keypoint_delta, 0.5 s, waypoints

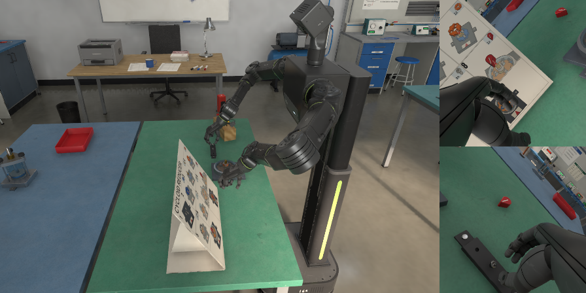R -37 806 1391, 0 100 0, -97 0 -24, 20, tips 12 23 104, 20 55 105, 5 55 105, -8 34 55, -18 33 51. L 45 765 964, 0 100 0, 99 0 -11, 42, tips 12 -12 104, 20 -67 105, 5 -67 105, -8 -34 55, -18 -33 50. Base. Camera 854, 0 51 86, 100 0 0

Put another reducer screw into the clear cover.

R503524488495501499504501502t500500500i500499500m500500500r500500499l501500500 L500500500505500499496500501t500500500i501500500m500500500r500500499l500500500 B500500500
